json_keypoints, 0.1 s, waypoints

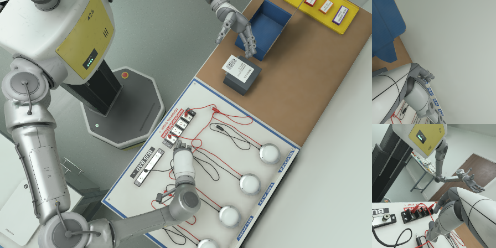R 526 -178 113, -11 33 -94, -46 82 34, 11, tips 16 31 122, 18 70 124, 7 47 80, -10 44 71. L 547 188 328, 30 -95 9, -90 -25 35, 104, tips 9 10 133, 25 -112 135, 6 -113 135, -11 -113 131. Base. Camera 568 -260 1093, -7 19 -98, 90 43 2
{"right": {"points": [539.5, -217.6, 225.7, 533.5, -190.4, 107.9, 519.2, -165.0, 118.7], "thumb": [16.5, 31.2, 122.4], "index": [18.1, 70.2, 123.6], "middle": [6.7, 46.9, 79.8], "ring": [-10.3, 43.8, 71.1]}, "left": {"points": [510.3, 301.5, 317.4, 490.8, 172.0, 349.9, 602.5, 203.5, 306.9], "thumb": [8.8, 9.9, 133.1], "index": [24.9, -112.5, 134.8], "middle": [6.5, -112.5, 135.3], "ring": [-11.4, -113.2, 131.3]}, "base": [0.0, 0.0, 0.000]}

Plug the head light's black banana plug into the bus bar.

{"right": {"points": [561.4, -210.4, 214.7, 545.5, -190.5, 96.4, 534.8, -163.4, 106.4], "thumb": [16.3, 31.4, 122.4], "index": [18.1, 70.0, 123.6], "middle": [6.7, 47.1, 79.7], "ring": [-10.4, 43.9, 70.8]}, "left": {"points": [509.8, 301.1, 317.7, 490.4, 171.5, 350.2, 602.1, 203.0, 307.4]}, "base": [0.0, 0.1, 0.000]}
